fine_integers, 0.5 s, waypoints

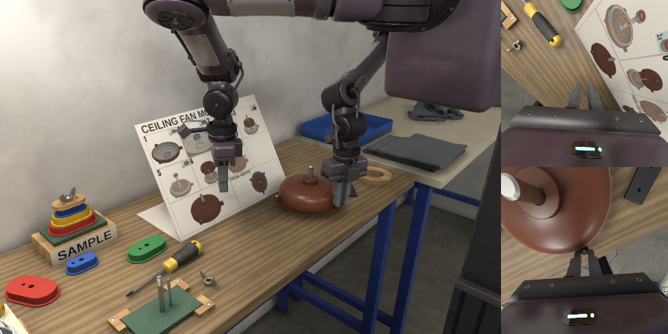R 288 -59 51, 0 0 -100, -40 -92 0, 13. L 453 208 132, 0 -1 -100, 81 -59 1, 13. Base. Camera -215 796 577, 64 -65 -41, -71 -70 1
28769,-5913,5093,-30730,6403,-64,1278,45299,20821,13223,27922,14245,13,1307,0,0,0

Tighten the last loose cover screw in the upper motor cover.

28824,-6405,5101,-30675,-6722,-23,0,45382,20843,13217,27989,14146,21,1307,11,35,1
